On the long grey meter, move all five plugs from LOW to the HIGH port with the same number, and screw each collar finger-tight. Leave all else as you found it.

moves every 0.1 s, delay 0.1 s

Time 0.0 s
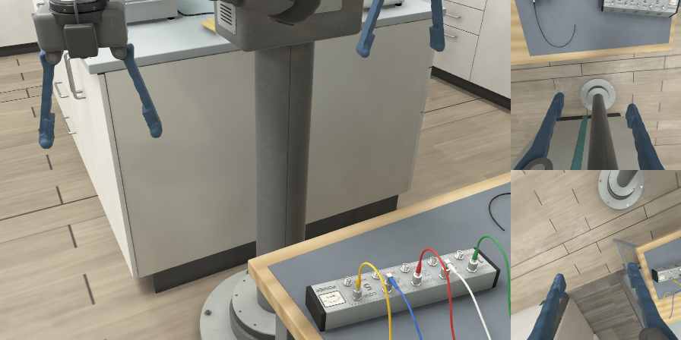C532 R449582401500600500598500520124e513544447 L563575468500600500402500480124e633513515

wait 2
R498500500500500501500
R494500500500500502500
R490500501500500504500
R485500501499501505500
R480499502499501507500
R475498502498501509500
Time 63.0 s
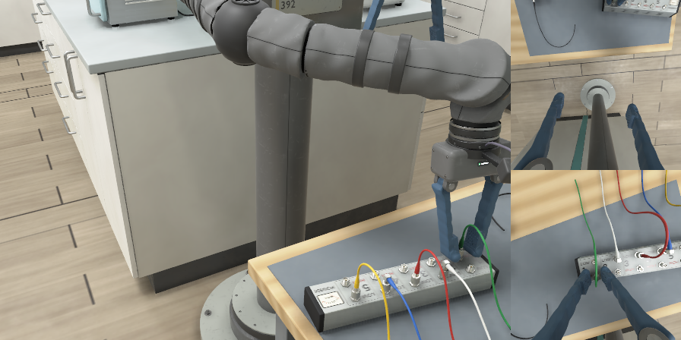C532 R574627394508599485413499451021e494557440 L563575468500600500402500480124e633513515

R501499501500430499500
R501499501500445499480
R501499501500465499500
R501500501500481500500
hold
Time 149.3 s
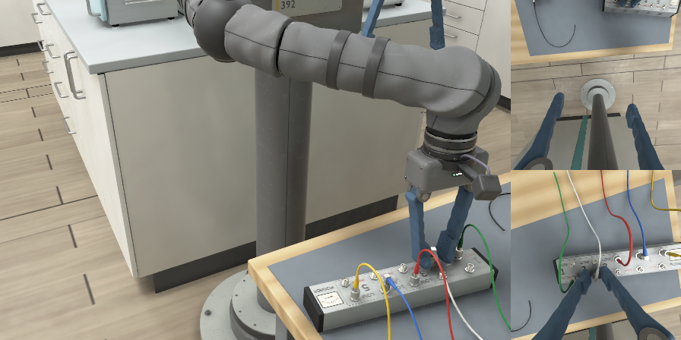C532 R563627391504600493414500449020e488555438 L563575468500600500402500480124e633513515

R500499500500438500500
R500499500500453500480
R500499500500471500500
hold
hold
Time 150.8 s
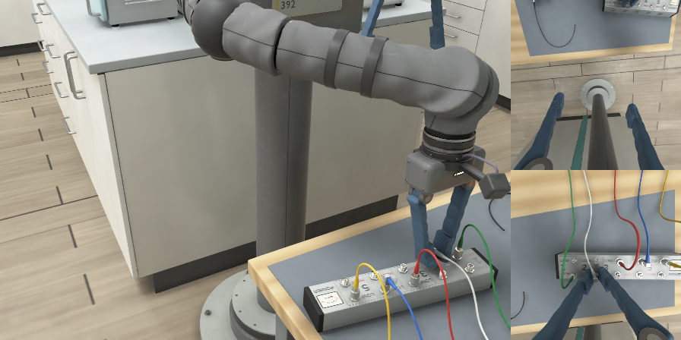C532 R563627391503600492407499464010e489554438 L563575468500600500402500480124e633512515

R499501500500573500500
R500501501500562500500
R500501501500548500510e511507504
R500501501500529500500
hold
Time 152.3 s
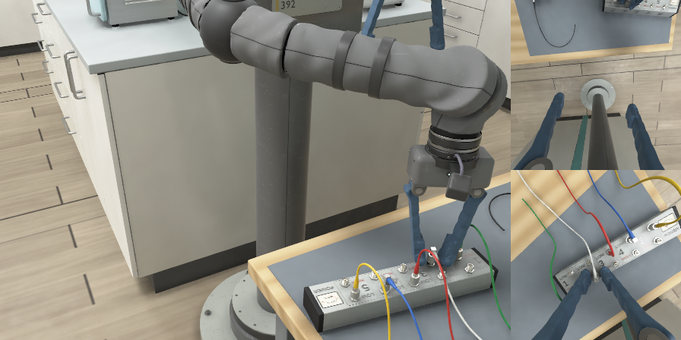C532 R563627391500600492400500497020e491555439 L563575468500600500402500480124e633513515

R501500500500425500500
R501500501500427500500
R500500501500438500500
R500500500500453499480
R500500500500471500500
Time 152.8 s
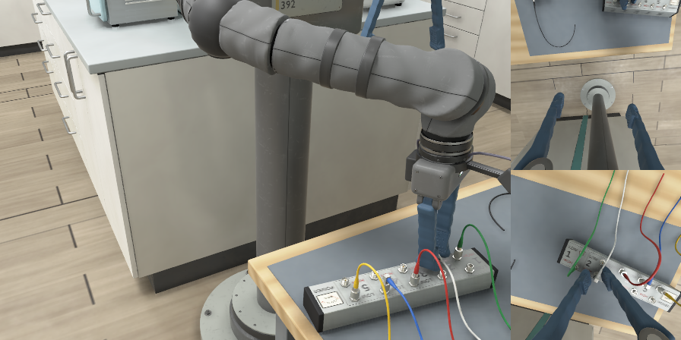C532 R563627391507600495449500414020e488553438 L563575468500600500402500480124e633513515

hold
R501500500500494500500
hold
hold
R500500500500503500500
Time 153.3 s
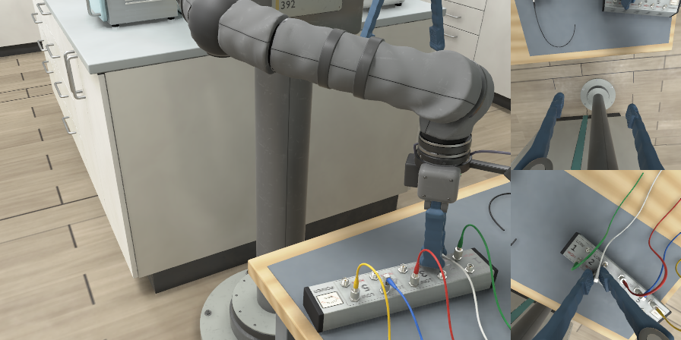C532 R563627391508600497460500408010e488553438 L563575468500600500402500480124e633512515

R500500500500519500500
R500500500500539500500
R500500500500557500500e501507501
R500500500500567500500
R500500500500572500500
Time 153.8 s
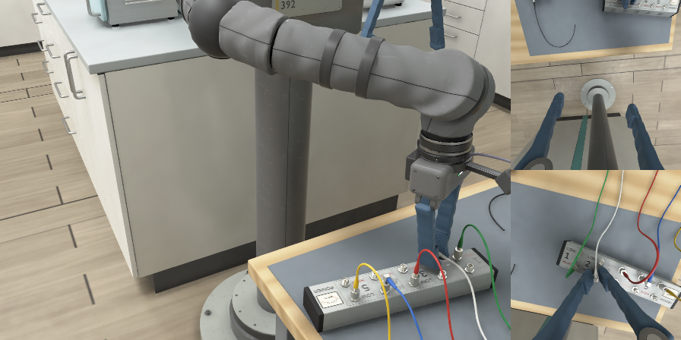C532 R563627391505600493421500438010e488554438 L563575468500600500402500480124e633512515

R500500500500575500500
R499500500500575500500
R499500500500573500500
R500500501500562500500
R500500501500548500510
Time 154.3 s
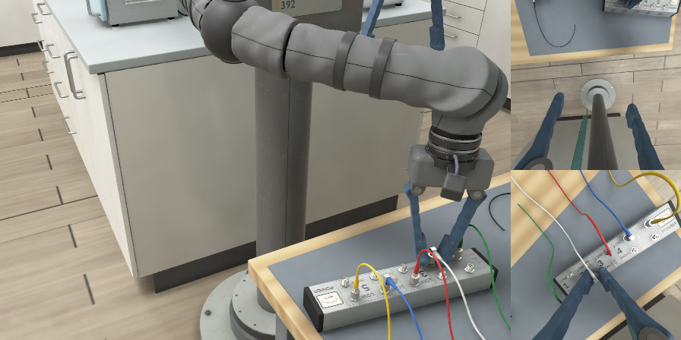C532 R562627391498600492403500523010e492555439 L563575468500600500402500480124e633512515

R500500501500529500500
R501500501500515500500
hold
R500500499500499500500
R500500499500481500500
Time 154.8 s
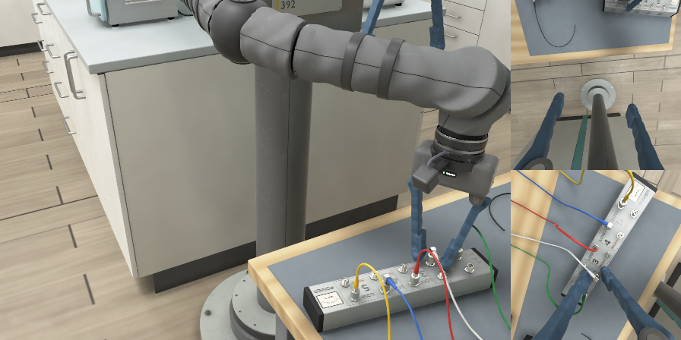C532 R563627391495600493416500554020e495556440 L563575468500600500402500480124e633512515

R500500499500461500500
R500499500500443500500
R500500500500433500500
R501500500500428500500
R501500500500426499500
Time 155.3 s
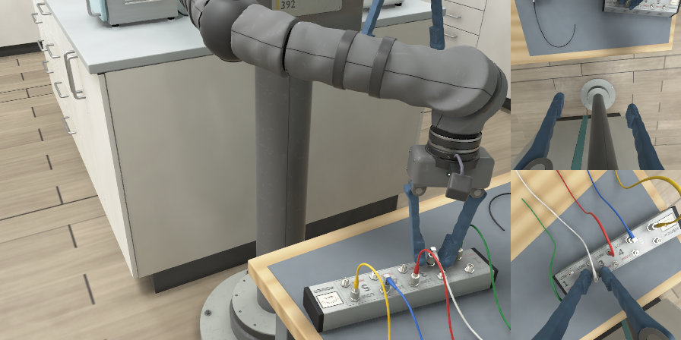C532 R563627391500600491401499488020e490554438 L563575468500600500402500480124e633513515

R501500500500425499500e489498497
R501500501500427499500e492499498
R501500501500438500500
R500500501500453500480
R500499500500471500500
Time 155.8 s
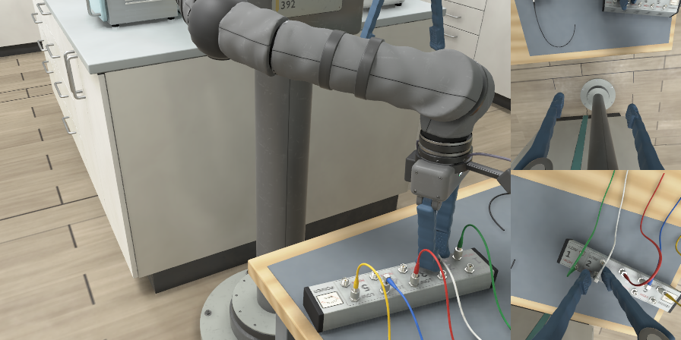C532 R563627391507600495444500417020e487554438 L563575468500600500402500480124e633513515

R500500500
hold
hold
hold
hold
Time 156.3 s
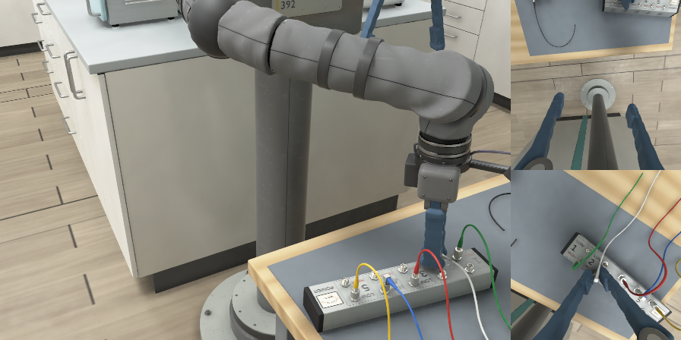C532 R563627391508600497460500408010e487553438 L563575468500600500402500480124e633512515

hold
R500500500500519500500
R500500500500539500500
R500500500500558500500
R500500500500568500500
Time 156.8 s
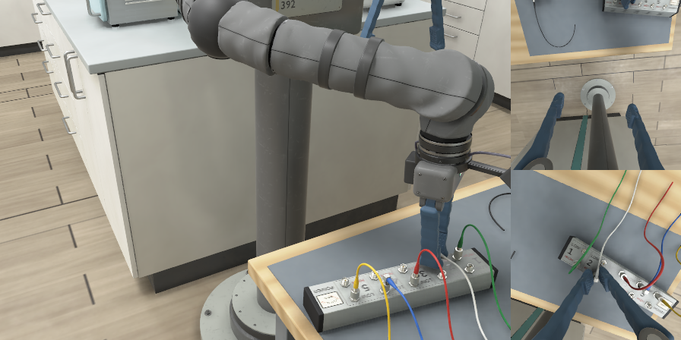C532 R563627391507600495440500420010e487553438 L563575468500600500402500480124e633512515

R499500500500572500500
R499500500500574500500
R499500500500575500500
R499500500500573500500
R500500501500562500500
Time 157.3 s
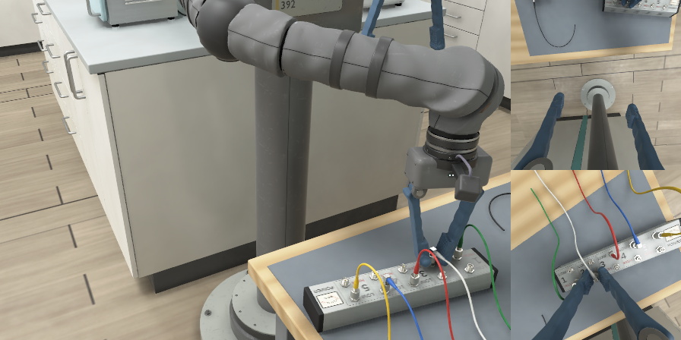C532 R562627391499600491400500504010e490555439 L563575468500600500402500480124e633512515

R500500501500548500510
R500500501500529500500e507506503
R501500501500515500500
hold
R500500499
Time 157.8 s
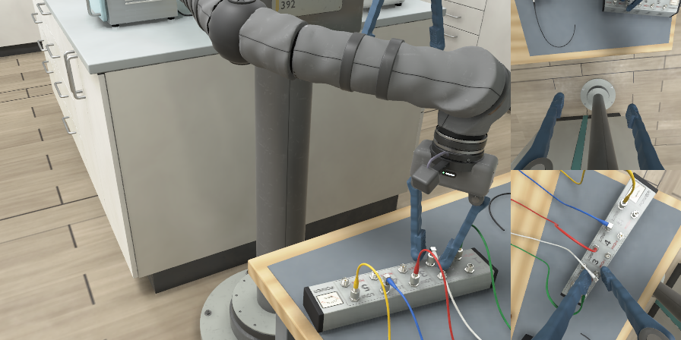C532 R562627391495600493416500554020e495556440 L563575468500600500402500480124e633512515

hold
R500500500500497500500
R500500500500480500500
R500500500500461500500
R500500499500443500500
R501500499500433500500
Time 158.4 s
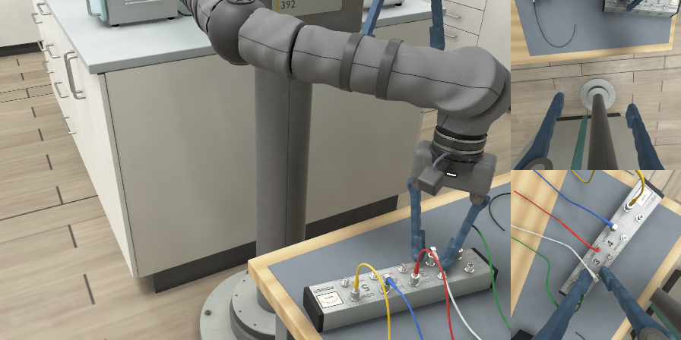C532 R562627391497600492406500533020e493556439 L563575468500600500402500480124e633513515

R502500500500428499500
R501500501500426499500
R500500500500425500500
R501500501500427500500
R501499500500438500500
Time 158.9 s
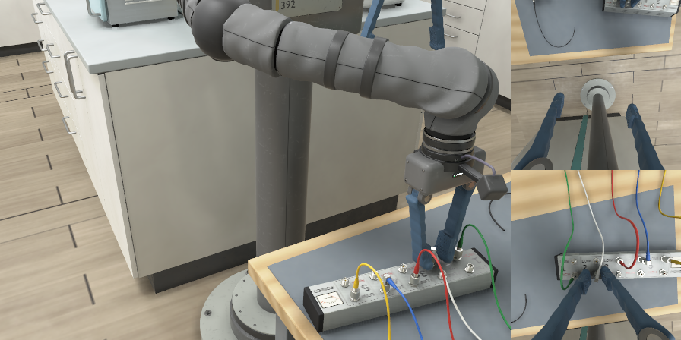C532 R563628391504600492414500449020e488554438 L563575468500600500402500480124e633513515

R501499500500453500480
R500500500500471500500
hold
hold
hold
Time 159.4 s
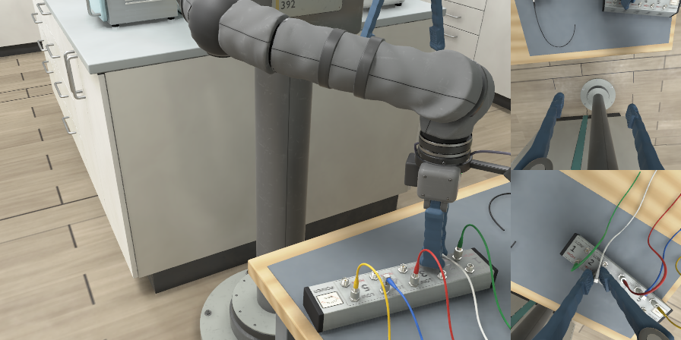C532 R563627391507600496459500409011e488553438 L563575468500600500402500480124e633512515

hold
R500500500500503500500
R500500500500519500500
R500500500500538500500
R499500500500557500500
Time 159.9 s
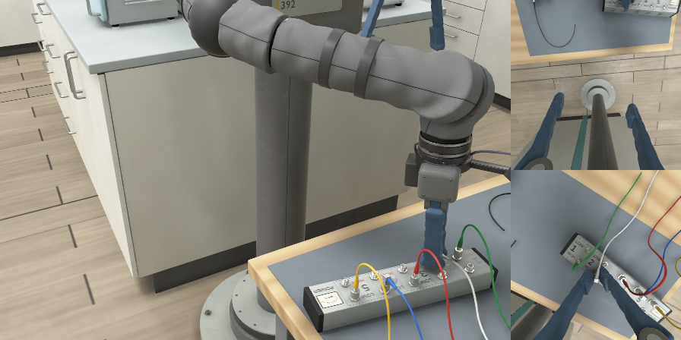C532 R563627391507600496456500410010e488553438 L563575468500600500402500480124e633512515

R499500500500567500500e504508501
R499500500500572499500
R499500500500574499500
R499500500500575500500
R499500500500573500500
